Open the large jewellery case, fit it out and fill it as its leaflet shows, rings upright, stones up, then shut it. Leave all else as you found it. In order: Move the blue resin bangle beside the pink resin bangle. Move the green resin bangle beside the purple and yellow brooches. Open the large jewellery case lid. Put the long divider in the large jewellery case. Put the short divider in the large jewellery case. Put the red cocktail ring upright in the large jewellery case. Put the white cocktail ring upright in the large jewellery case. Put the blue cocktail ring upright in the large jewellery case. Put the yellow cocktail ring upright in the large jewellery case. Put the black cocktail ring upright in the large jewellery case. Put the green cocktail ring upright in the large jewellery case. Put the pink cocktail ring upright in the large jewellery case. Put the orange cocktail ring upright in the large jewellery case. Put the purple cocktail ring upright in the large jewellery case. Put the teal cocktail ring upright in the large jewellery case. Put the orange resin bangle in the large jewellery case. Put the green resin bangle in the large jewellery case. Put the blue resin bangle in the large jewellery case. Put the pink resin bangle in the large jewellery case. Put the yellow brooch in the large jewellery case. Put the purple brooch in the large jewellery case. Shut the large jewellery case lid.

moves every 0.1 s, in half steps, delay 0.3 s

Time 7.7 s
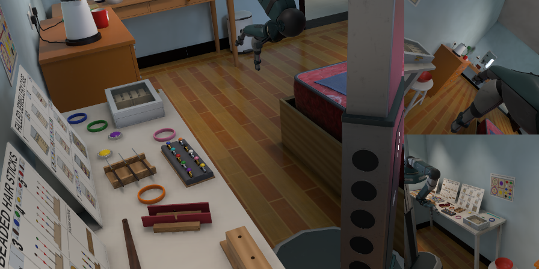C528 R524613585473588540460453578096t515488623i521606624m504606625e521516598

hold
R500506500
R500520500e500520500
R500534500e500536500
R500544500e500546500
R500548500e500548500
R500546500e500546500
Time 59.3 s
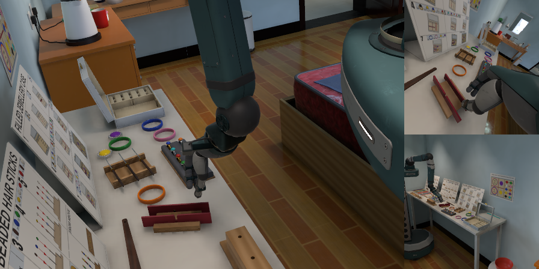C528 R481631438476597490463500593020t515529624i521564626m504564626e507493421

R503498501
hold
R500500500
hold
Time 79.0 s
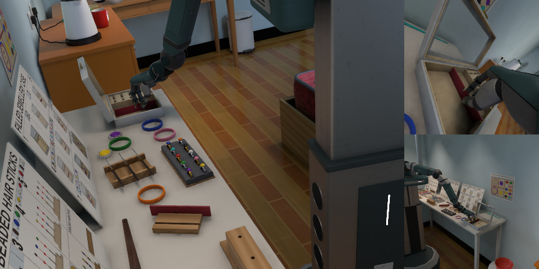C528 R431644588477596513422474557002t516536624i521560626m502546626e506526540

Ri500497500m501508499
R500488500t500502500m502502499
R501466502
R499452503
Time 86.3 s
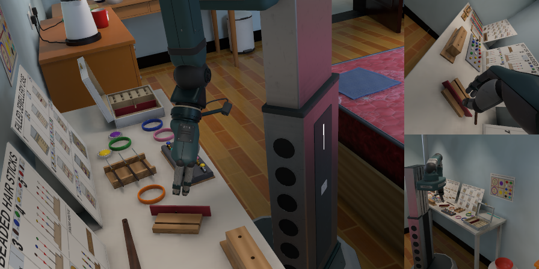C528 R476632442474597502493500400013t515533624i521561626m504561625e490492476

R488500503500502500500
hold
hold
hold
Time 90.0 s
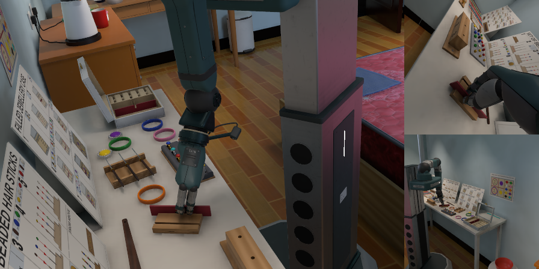C528 R476644440474597505482500402002t516537625i521553626m504555626e494504470

Rt500508496m500498499
Rt499507496m500497498
hold
hold
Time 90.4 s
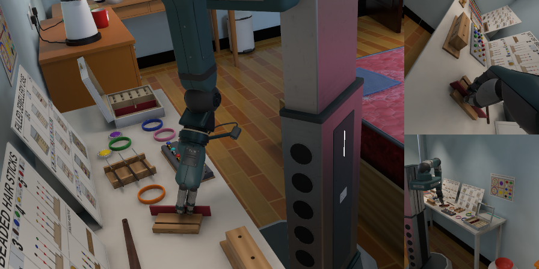C528 R476644440474597505482500402000t515539625i522554626m504555626e494504470

R500490500
R498478501
R498464501t499501501m500499501
R500454500
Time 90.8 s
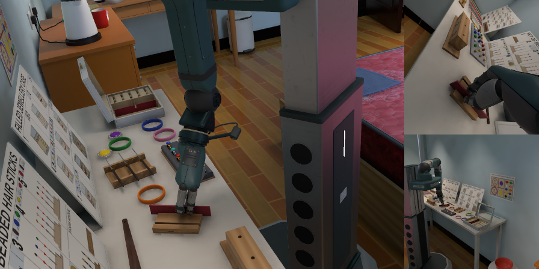C528 R476644440474597505482500402000t515539624i521554626m504555625e494504470

R500454500t499502501
R500462500t500504500m500497499
R501478502t500506499m500497497
Rt501508498m501496496
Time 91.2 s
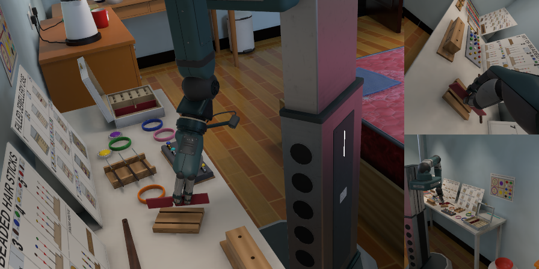C528 R476636439474597505482500402002t514537625i521553625m504555626e494497471

hold
hold
R489496522502504499500
R477494546502510499500
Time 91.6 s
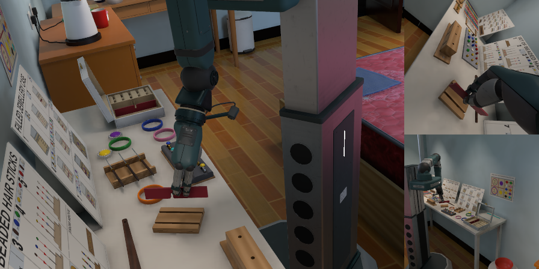C528 R476632440474597505482500402001t514538626i521553626m504554625e495492472

R467492569501518497500
R460490585501524497500
R458492594501526497500
R456494599503528497500
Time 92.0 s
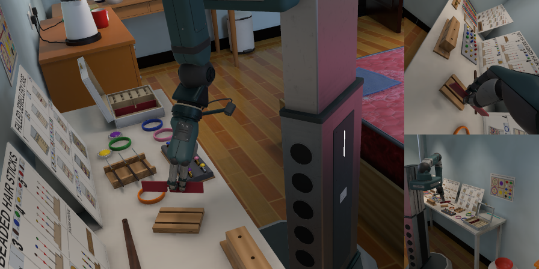C528 R473631446475597507477501403000t515538625i521553626m505554624e492491473

R456498599503528497500
R456502599501530497500
R457506597501530497500
R461508591501530497500
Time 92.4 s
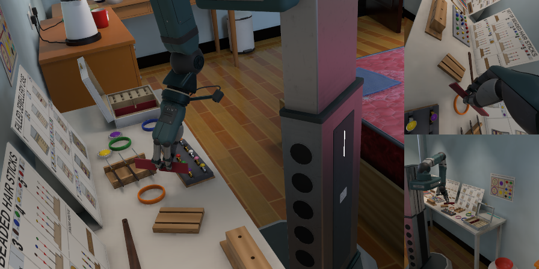C528 R465629466480597512458503409000t515538625i521553626m505554624e482489482

R469508573501524497500
R479506551501516497500
R490504528502508499500
hold
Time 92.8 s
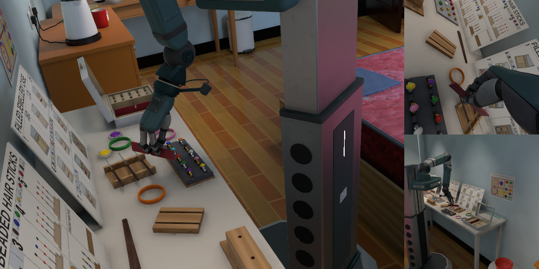C528 R457631486486598516439504421000t515538625i521553626m505554624e470490494

hold
hold
B501500497
B505500488
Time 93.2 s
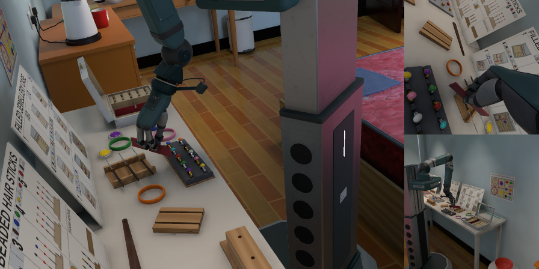C528 R455632491487598517435505424000t515538625i521553626m505554624e466491499

B511500474
R497500503 B517499461
B521499450
R499500503 B525499441
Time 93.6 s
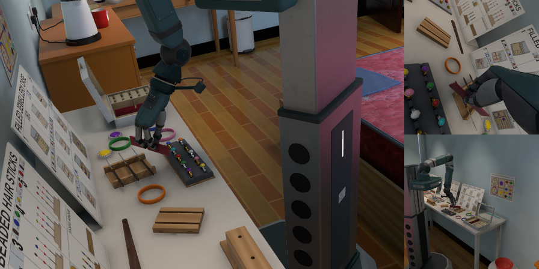C528 R453631494487598518433505426000t515538625i521553626m505554624e465491500

B528498434
B530498428
B530498427
B530498427
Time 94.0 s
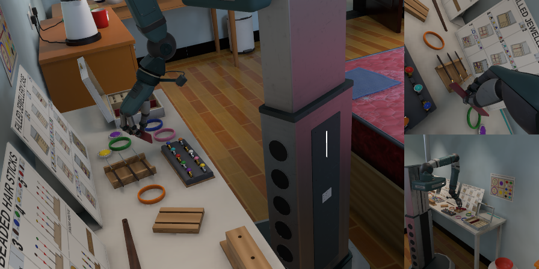C528 R440632516491598520422505437000t515538625i521553626m505554624e454491519

B530498429
B528498435
B524498443
B519499453
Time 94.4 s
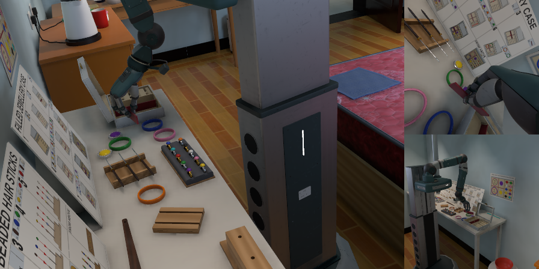C528 R429632550495598521410505456000t515538625i521553626m505554624e444491549

B515499465
B510499476
R500500500
R501500497
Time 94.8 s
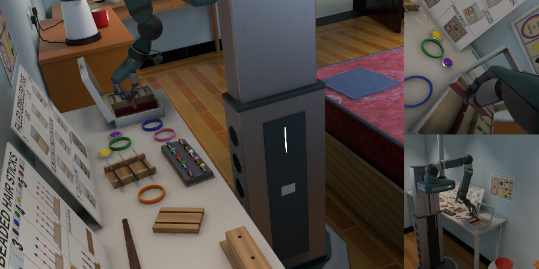C528 R426632576499598521404505471000t515538625i521553626m505554624e440491574

hold
hold
hold
hold
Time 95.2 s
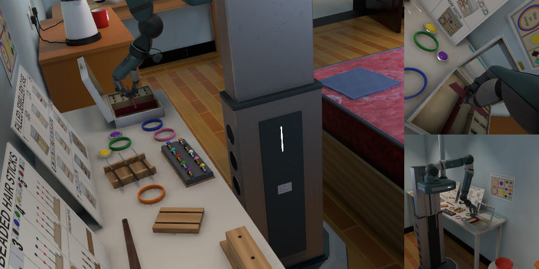C528 R426632580499598522404505474000t515538625i521553626m505554624e440491580

hold
R506510498 B500500500
R509522496497502499500
R507524497
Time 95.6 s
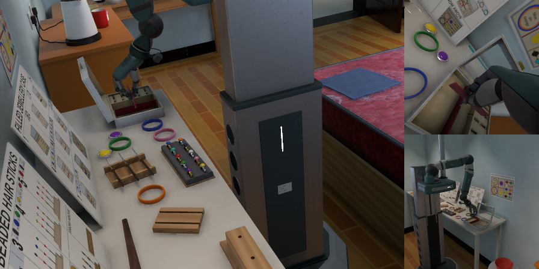C528 R426632580499598522404505474000t515538625i521553626m505554624e440491580

R506520498
R502514499
R500510500
R500504500
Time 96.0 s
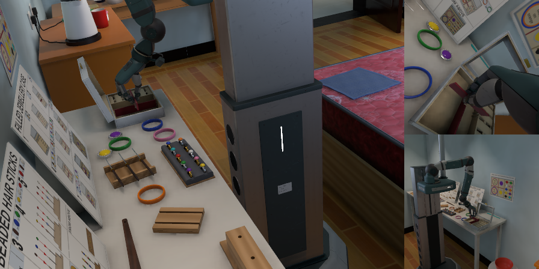C528 R427636580500598521403505475000t515538625i521553626m505554624e439495580

hold
R502500499
R501500497
R501502497
R501502497
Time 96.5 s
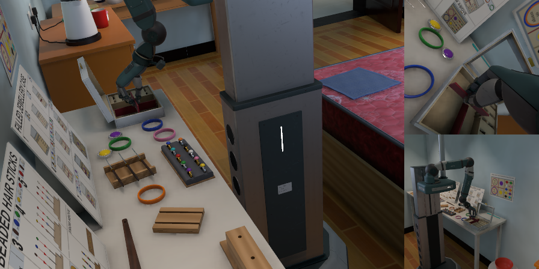C528 R428638579500598520403505475000t515538625i521553626m505554624e438497580

hold
R502504499
R502506499t500502498m499500502
R502506499t501502497m498500503
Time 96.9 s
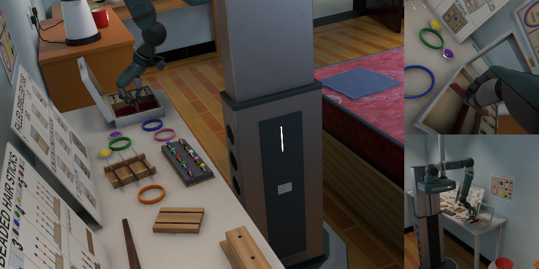C528 R428638579500598520403505475000t514539625i521553626m505554624e438497579

R502506499t500500497m497500503
R502504499t502504495m498499501
Rt502506497m500498499
R502502499t503509498m502498497
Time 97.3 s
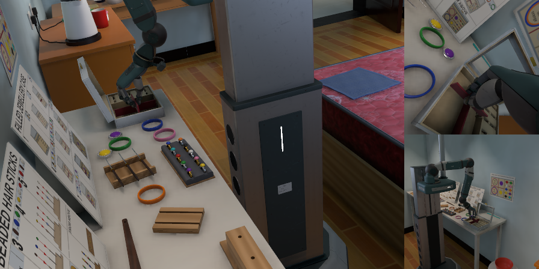C528 R428639579500598520403505475002t514537624i521553626m503555627e438498580

hold
hold
R502504499m501499498
R500506500m501497497
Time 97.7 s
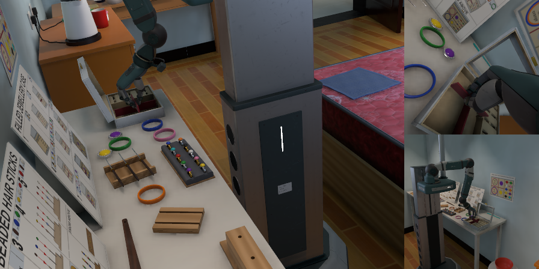C528 R428639579500598520403505475001t514538623i521553626m503555626e438499579

R500512500m501496497
R502518499m501494497
R502520499t502506498i500496498m500493498
R502518499
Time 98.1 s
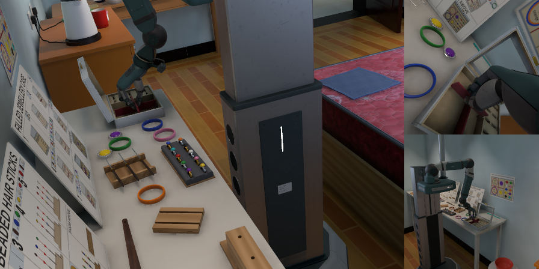C528 R428640579500598520403505475000t514539623i521554626m505556625e438499579

R502514499
R503510501
Rm499501501
R500502500
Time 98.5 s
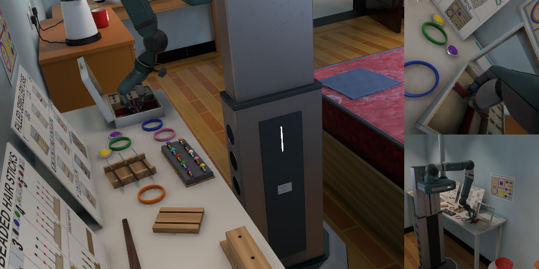C528 R428644579500598520403505475000t514539623i522553625m505554625e438503579

hold
hold
Rt501505499i500497499
Rt500501500i500499500
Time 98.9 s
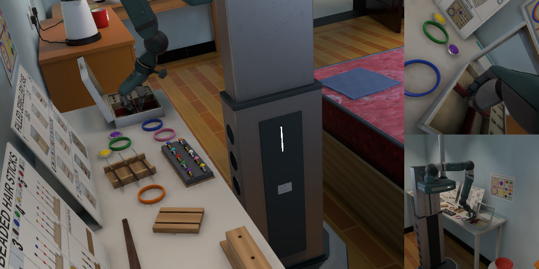C528 R428645579500598520403505475001t515539623i522554625m504555626e438504579

Rt500499500i500501500m500501500
Rt500497500i500503500m500503500
Rt500495500i500505500m500506500
Rt501491501i500510500m500508500
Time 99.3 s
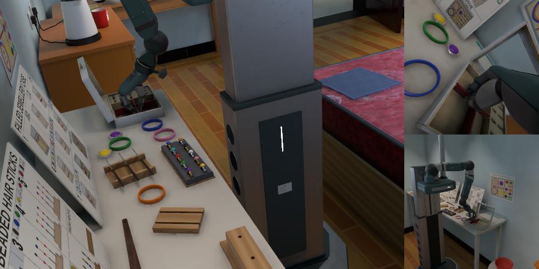C528 R428645579500598520403505475001t515539623i522554626m504556626e438504579

Rt501495501i499507500m500506499
Rm500503499
R500496500
R500478500
